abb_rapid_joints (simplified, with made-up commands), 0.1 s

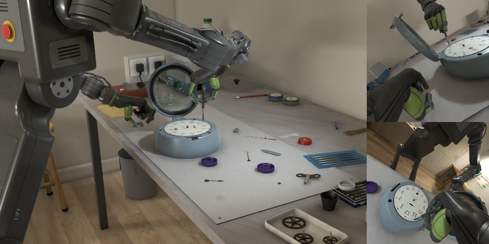R joints 62 21 -59 46 97 -105 -119, 497 -161 125, -4 11 -99, -77 63 10, 0, tips 18 36 106, 19 53 108, 7 45 63, -10 43 56, -22 42 51. L joints 49 40 -96 99 -13 -25 92, 449 46 25, 16 -34 -93, -83 47 -31, 3, tips 17 -34 107, 18 -60 107, 6 -43 74, -10 -40 66, -21 -39 59. Torso joints 472. Base. Camera -638 -989 554, 74 59 -33, 61 -79 -4
T_ROB_R: MoveAbsJ [62.0,21.1,-58.9,46.2,96.5,-104.8,-119.1], v10, fine, tool0;
T_ROB_R: g_MoveTo 0.0;
T_ROB_R: Set_thumb [17.6,35.5,106.3];
T_ROB_R: Set_index [19.0,52.6,107.9];
T_ROB_R: Set_middle [6.7,44.5,62.9];
T_ROB_R: Set_ring [-9.7,43.3,55.8];
T_ROB_R: Set_little [-21.9,41.6,50.6];
T_ROB_L: MoveAbsJ [49.0,40.4,-96.4,98.6,-13.4,-25.3,92.4], v10, fine, tool0;
T_ROB_L: g_MoveTo 2.7;
T_ROB_L: Set_thumb [17.4,-33.9,106.6];
T_ROB_L: Set_index [18.3,-59.7,107.4];
T_ROB_L: Set_middle [6.1,-43.4,74.2];
T_ROB_L: Set_ring [-10.0,-40.2,66.2];
T_ROB_L: Set_little [-21.4,-39.3,59.4];
Set_torso [471.9];
Set_base [0.0,0.0,0.0];

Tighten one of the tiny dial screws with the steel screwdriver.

T_ROB_R: MoveAbsJ [55.8,30.0,-55.1,61.1,99.7,-91.1,-98.8], v600, fine, tool0;
T_ROB_R: g_MoveTo 0.1;
T_ROB_R: Set_thumb [19.3,48.3,99.6];
T_ROB_R: Set_index [22.0,39.8,98.9];
T_ROB_R: Set_middle [6.7,44.6,62.9];
T_ROB_R: Set_ring [-9.8,43.5,55.7];
T_ROB_R: Set_little [-21.5,41.7,50.6];
T_ROB_L: g_MoveTo 2.9;
T_ROB_L: Set_thumb [17.3,-33.7,106.7];
T_ROB_L: Set_index [18.2,-59.8,107.5];
T_ROB_L: Set_middle [6.0,-43.3,73.4];
T_ROB_L: Set_little [-21.1,-39.3,59.5];
Set_base [0.1,0.0,0.0];
